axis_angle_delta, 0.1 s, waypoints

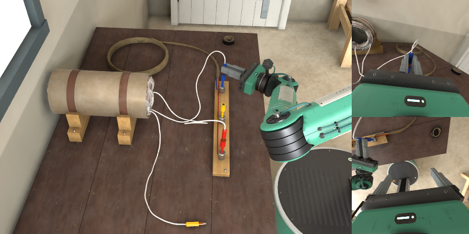R 438 -213 262, -1 0 -100, -1 -100 0, 110. L 552 -39 123, 88 -47 0, -47 -88 -1, 11. Base. Camera 627 1022 968, 6 -70 -72, -100 -8 -1

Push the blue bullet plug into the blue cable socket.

right position: 0.0 0.0 0.0; rotation: -0.11 -0.74 0.67 0.7
left position: 0.0 0.0 0.1; rotation: -0.21 -0.22 0.95 0.2; gripper: 2.7
base: 0.0 0.0 0.0
